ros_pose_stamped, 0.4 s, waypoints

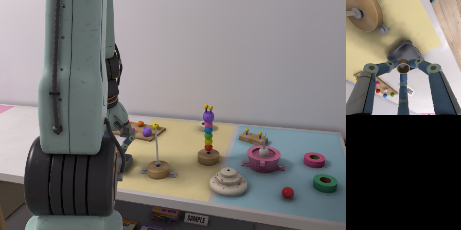R 276 209 54, 19 13 -97, -56 83 0, 25, tips 0 -21 146, 18 10 146, -17 10 146. Base. Camera -338 -360 475, 79 49 -37, 51 -86 -4
pose: {position: {x: 0.2764, y: 0.2089, z: 0.0543}, orientation: {x: -0.288, y: 0.950, z: 0.035, w: 0.112}}
gripper: {position: 0.0253}
thumb: {thumb_x: 0.0000, thumb_y: -0.0210, thumb_z: 0.1462}
index: {index_x: 0.0183, index_y: 0.0100, index_z: 0.1463}
middle: {middle_x: -0.0172, middle_y: 0.0103, middle_z: 0.1464}
base: {forward: 0.0000, left: 0.0000, turn_left: 0.000}

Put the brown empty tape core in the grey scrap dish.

pose: {position: {x: 0.2767, y: 0.2119, z: 0.0302}, orientation: {x: -0.288, y: 0.950, z: 0.035, w: 0.113}}
gripper: {position: 0.0106}
thumb: {thumb_x: 0.0000, thumb_y: -0.0110, thumb_z: 0.1420}
index: {index_x: 0.0059, index_y: 0.0026, index_z: 0.1402}
middle: {middle_x: -0.0046, middle_y: 0.0026, middle_z: 0.1401}
base: {forward: -0.0006, left: 0.0001, turn_left: 0.000}
